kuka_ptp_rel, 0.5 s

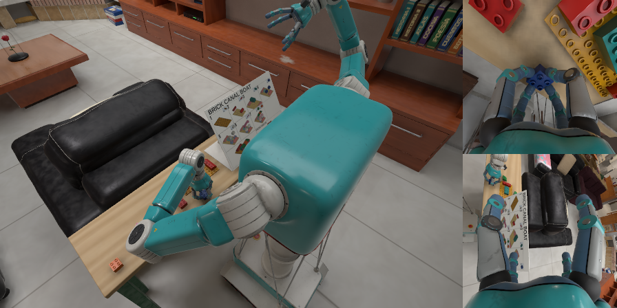R joints 37 80 24 118 -61 85 -89, 355 -307 504, 48 69 -54, 82 -58 0, 126, tips 0 -73 123, 72 0 123, 0 72 123, -72 0 123. L joints 40 40 -55 118 -120 96 71, 329 159 22, -8 -7 -99, 100 -4 -7, 27, tips 0 20 124, 20 0 124, 0 -20 124, -20 0 123. Torso joints 449. Base. Camera -119 489 858, 45 -50 -74, -76 -65 -2

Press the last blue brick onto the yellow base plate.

R: PTP_REL {A1 -0.09, A2 -0.03, A3 0.12, A4 0.01, A5 0.01, A6 0.05, A7 -0.01}
L: PTP_REL {A1 2.53, A2 -0.08, A3 1.64, A4 3.58, A5 1.09, A6 2.76, A7 3.17}
L: GRIP(10.0)
L: SET_thumb({thumb_x 0.0, thumb_y -12.0, thumb_z -9.8})
L: SET_index({index_x -14.6, index_y 0.0, index_z -13.8})
L: SET_middle({middle_x 0.0, middle_y 14.9, middle_z -14.8})
L: SET_ring({ring_x 15.2, ring_y 0.0, ring_z -13.6})
